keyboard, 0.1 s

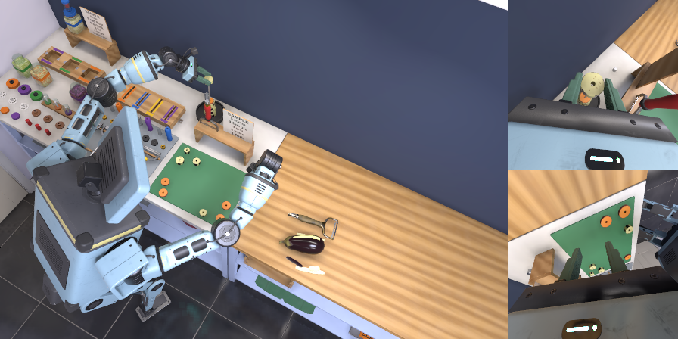R 52 1431 737, -37 93 4, -53 -18 -83, 44. L -138 1344 1218, 76 64 4, 6 0 -100, 39. Base. Camera 1612, 5 87 49, 100 -5 0

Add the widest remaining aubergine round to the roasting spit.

L> f6 s1 x5
